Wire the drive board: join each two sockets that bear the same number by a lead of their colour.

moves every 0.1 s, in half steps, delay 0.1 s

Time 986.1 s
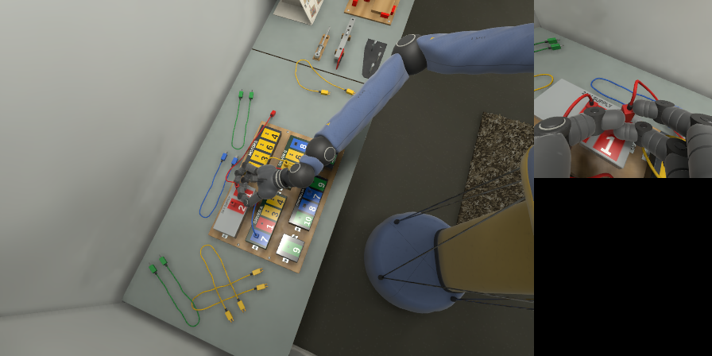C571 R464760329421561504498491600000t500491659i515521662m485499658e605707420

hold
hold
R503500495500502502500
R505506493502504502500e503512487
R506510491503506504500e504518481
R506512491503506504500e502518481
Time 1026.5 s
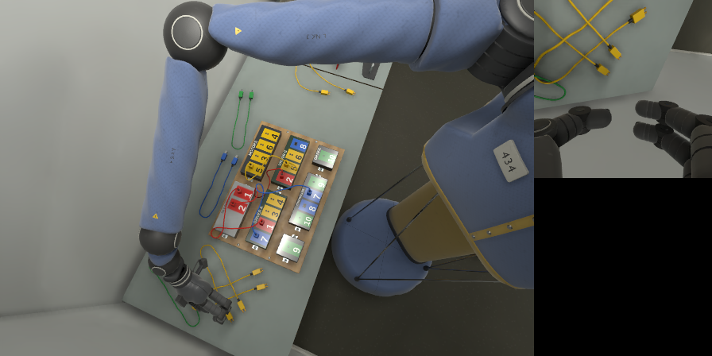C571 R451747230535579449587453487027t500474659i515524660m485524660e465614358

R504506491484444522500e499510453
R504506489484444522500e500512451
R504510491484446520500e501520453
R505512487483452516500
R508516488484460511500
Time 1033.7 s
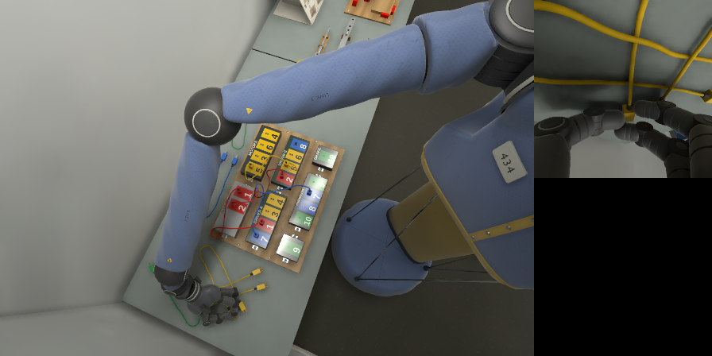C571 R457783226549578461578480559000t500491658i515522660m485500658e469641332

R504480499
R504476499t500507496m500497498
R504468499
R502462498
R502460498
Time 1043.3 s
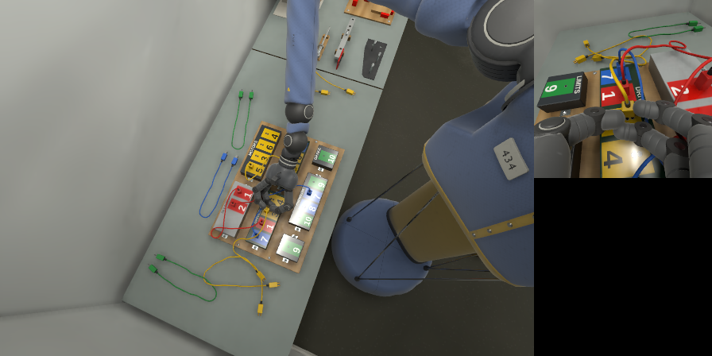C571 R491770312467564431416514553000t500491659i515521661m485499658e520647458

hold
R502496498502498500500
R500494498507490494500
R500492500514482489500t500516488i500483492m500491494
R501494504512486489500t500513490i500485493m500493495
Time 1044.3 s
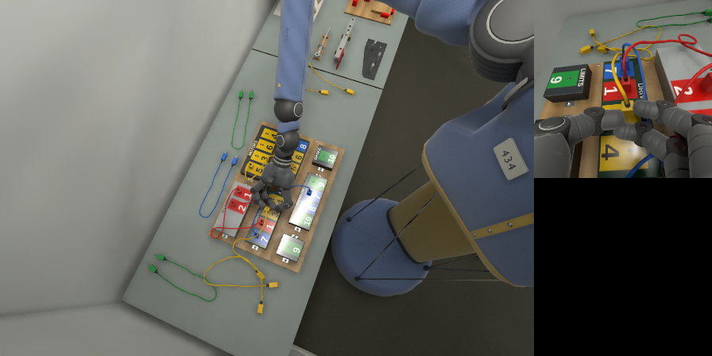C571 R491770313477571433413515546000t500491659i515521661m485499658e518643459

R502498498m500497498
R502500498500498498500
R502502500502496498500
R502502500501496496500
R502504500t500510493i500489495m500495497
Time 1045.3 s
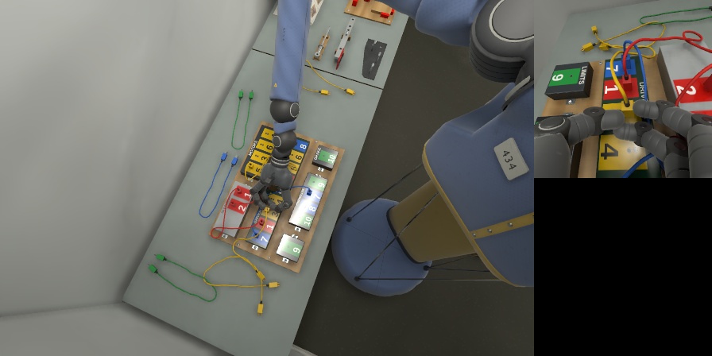C571 R491771313481572433412517544000t500490659i515521661m485499658e517642457

R502504500m500490493
R502506500
R502508500
R502508500
hold
hold
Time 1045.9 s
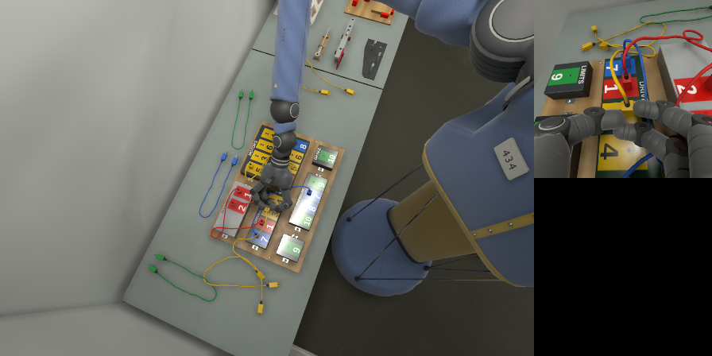C571 R491772313481572433412517544000t500491659i515521661m485498658e517642457

hold
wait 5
Rt500515489i500483492m500493494
Rt500503495i500491496m500506499
Rt500490500i500499499m500520502
Rt500485502i500502500m500519502
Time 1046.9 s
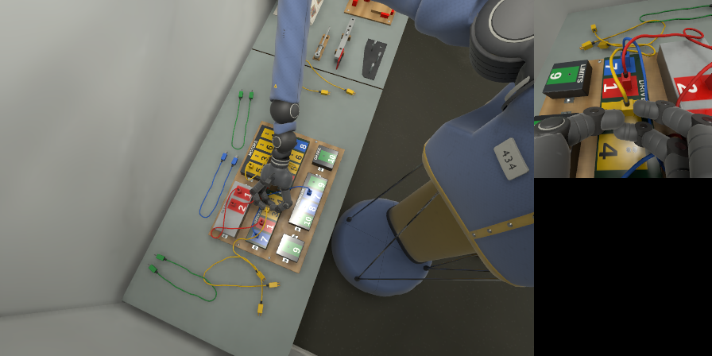C571 R491772313481572433412517544000t500490658i515521660m485501657e517642457

Rt500483503i500504501m500522503
Rt500491501i500505501m500519502
Rt500497499m500517502
Rm500514502
Rt500501499m500511503
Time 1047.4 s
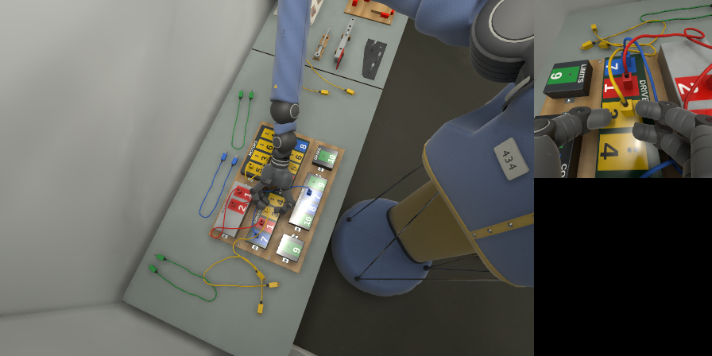C571 R491772313481572434412517544027t500474659i515524661m485524658e516642457

hold
Ri500500499m500507504
Rm500506504
Ri500499499m500505504
Rm500505505
Ri500499500m500504505
R500502498498502502500m500504505
R498502498502506508500m500503504
R497502496503510514500m500503504
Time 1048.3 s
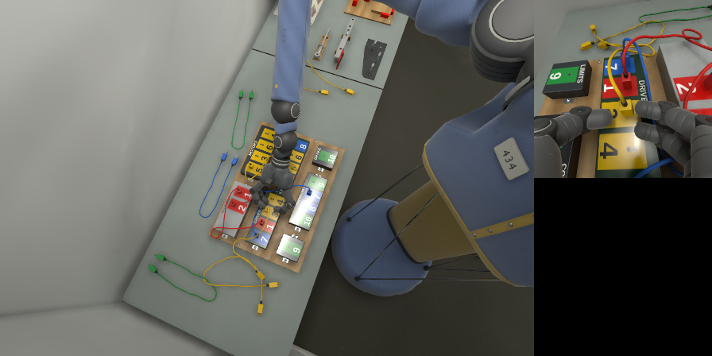C571 R491772314479572434412516545027t500475658i515523659m485525660e517642457

R497500496503512516500i500500501
R500498498503512516500m500503503
R500498498503512516500
R498498498504512518500m500501501
R497498496504512518500
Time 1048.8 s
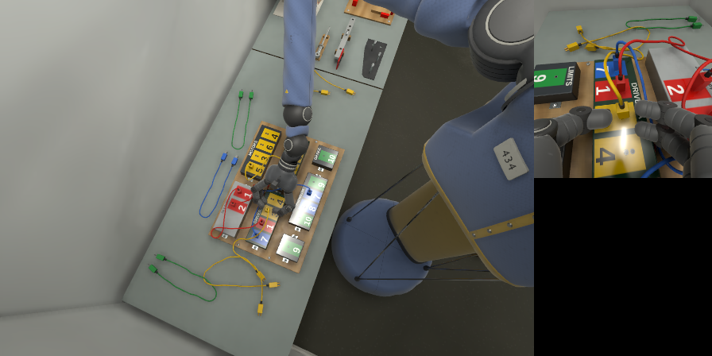C571 R490772313463571440416502554027t500475659i515523660m485527663e517646457

R499496496504512518500m500498499
R499496496503512516500m500497498
R500496498503510514500m500497497
hold
hold
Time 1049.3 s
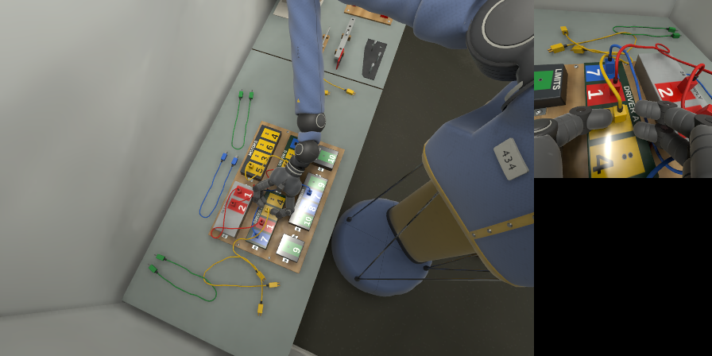C571 R488771313449566445422490561026t500475658i515523660m485524661e517654454

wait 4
R504498499
hold
hold
R502498500
hold
Rt500503500i500495500m500496500
Rt500504500m500495500
Rt500504500i500495500m500495500
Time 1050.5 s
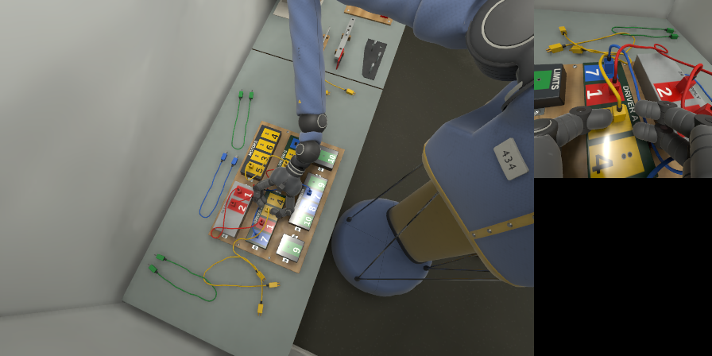C571 R488771313448566446422490562025t500476658i515523660m485523660e517654454

Rt500499500i500495500m500495500
Ri500495500m500495500
Ri500495500m500495500
Ri500495500m500495500
Ri500495500m500495500
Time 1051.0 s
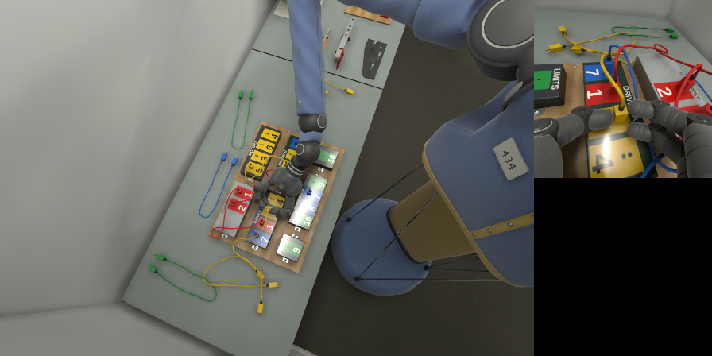C571 R488771313448566446422490562016t500476659i515515660m485516660e517654454

Ri500499500m500495500
Rm500495500
Rm500495500
Rm500495500
Rm500495500
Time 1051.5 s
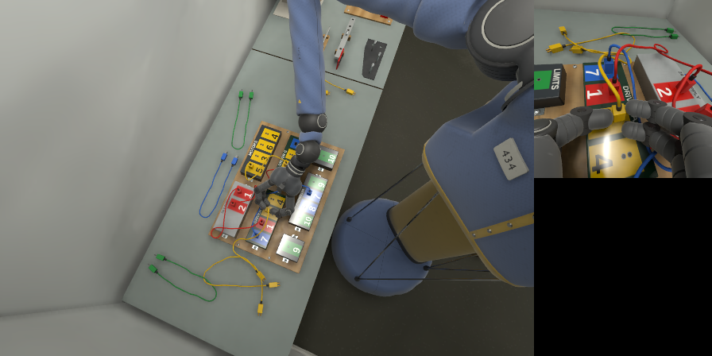C571 R488771313448566446422490562012t500476659i515512661m485509660e517654454

Rt500506498i500497498m500498498
Rt500514495i500491495m500493495
Rt500504500i500495500m500498500
Rt500508497i500494497m500496498
Rt500515493i500488494m500492497
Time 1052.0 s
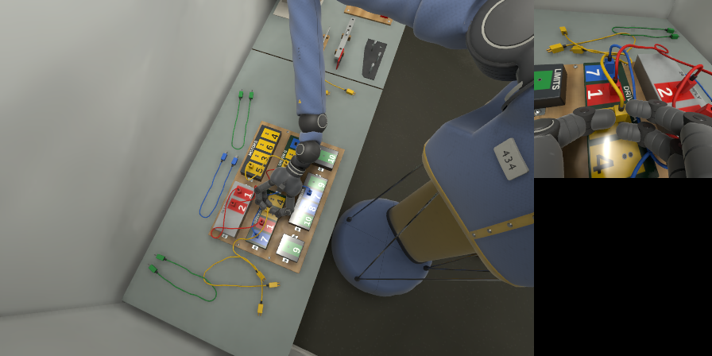C571 R488771313449566445422490562005t500480659i515513661m485502657e517654454

Rt500521488i500483490m500487492
hold
Rt500521487i500482490m500493496
hold
hold
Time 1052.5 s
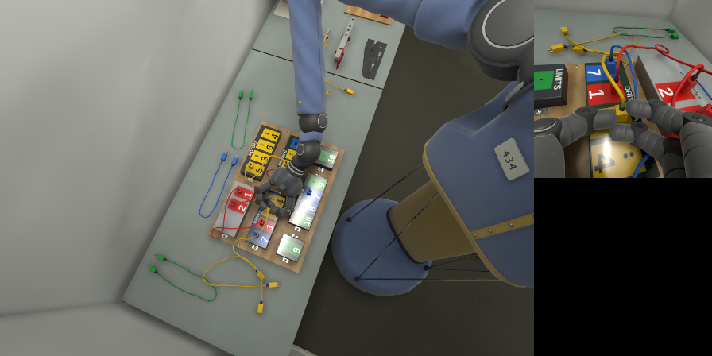C571 R489771313449566445422490561000t500481659i515513661m485494655e517654454

Ri500481490
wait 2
R498502500
R498504500
R498506502
R498508502
hold
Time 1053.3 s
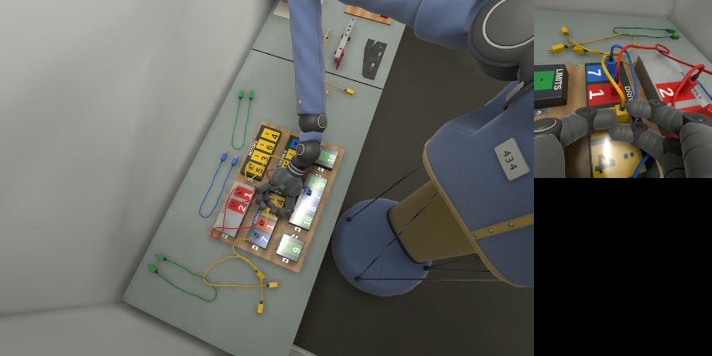C571 R489771313449566445422490561000t500481659i515513661m485494655e517654454

R496510503
hold
hold
hold
hold
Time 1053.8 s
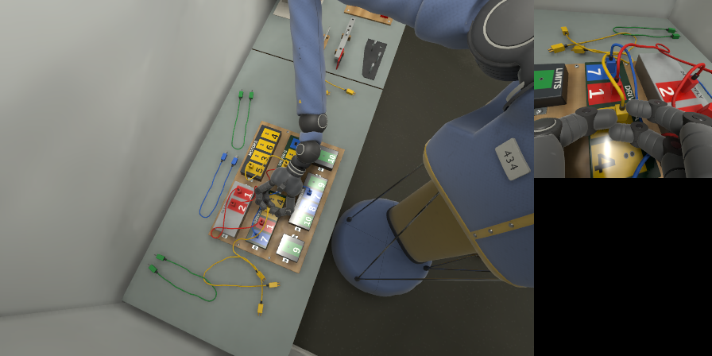C571 R489772313449566445421490561000t500481659i515513661m485494655e517654454

hold
hold
hold
hold
hold
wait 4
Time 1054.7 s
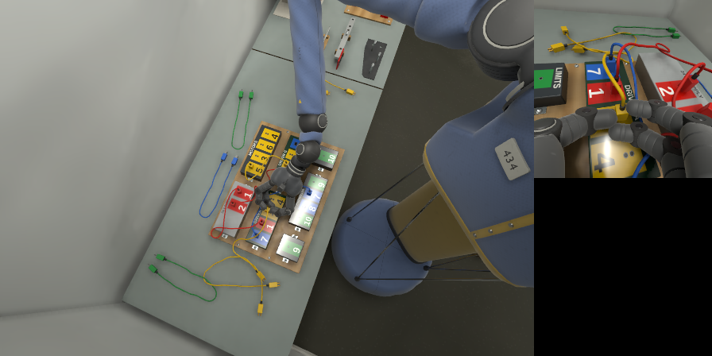C571 R489772313449566445421490561000t500481659i515513661m485493655e517654454

hold
hold
hold
hold
hold
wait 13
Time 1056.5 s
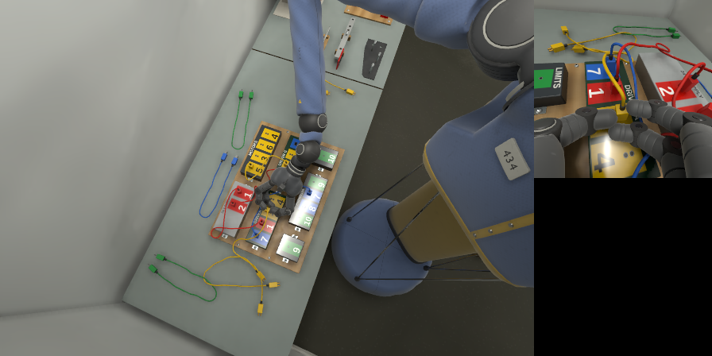C571 R489772313449566445421490561000t500482659i515513661m485493655e517654454

R498508500
R498510500
R498512500
R496514501
hold
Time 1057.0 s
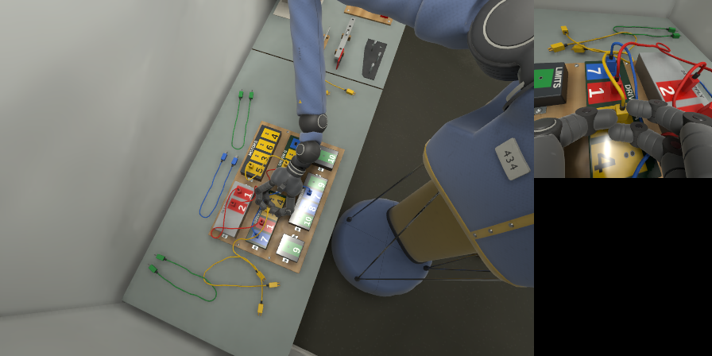C571 R489772313449566445421490561000t500482659i515513661m485493655e517655454

R498508500
hold
hold
R498508500
R498510500
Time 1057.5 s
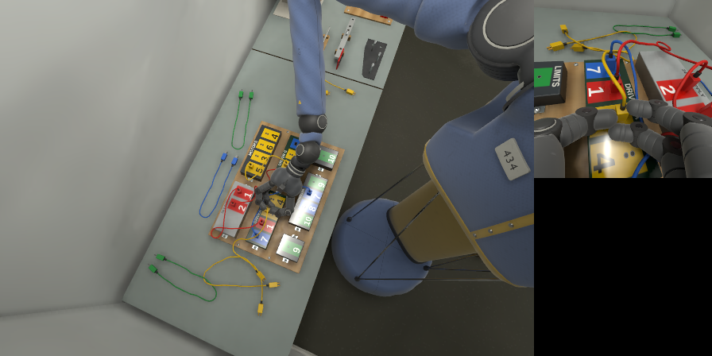C571 R489773313449566445421490561000t500482659i515514661m485493655e517655453

R498512500
R498514500
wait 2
R498512500
R498510500
R498506500
R498504500
R498502500
R498500500
R498496500
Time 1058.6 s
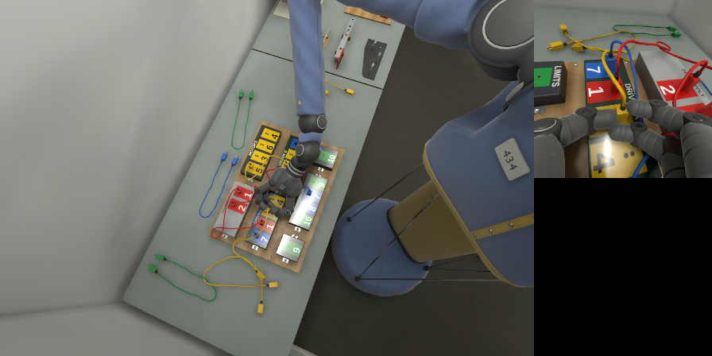C571 R489773313449566445421490561000t500482659i515514661m485493655e517655454

hold
R498496498
hold
hold
hold
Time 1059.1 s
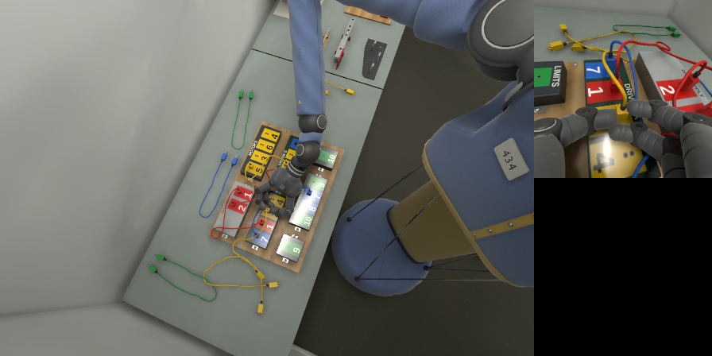C571 R489773313449566445421490561000t500482659i515514662m485493655e517655454

R500500498
R500502498e495498497
R500504498
hold
hold
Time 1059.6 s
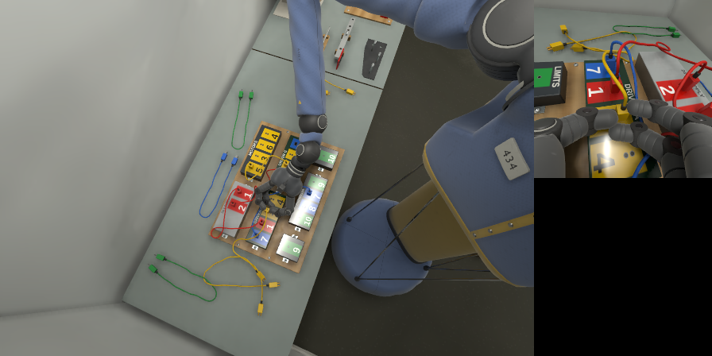C571 R489773313449566445422490561000t500482659i515514662m485493655e517655453

Ri500479488
Rt500514492i500486492m500504500
Rt500501498i500500496m500517503
Rt500493500i500509498m500523504
R500504500t500491500i500510498m500526505
Rt500491501i500510499m500521504
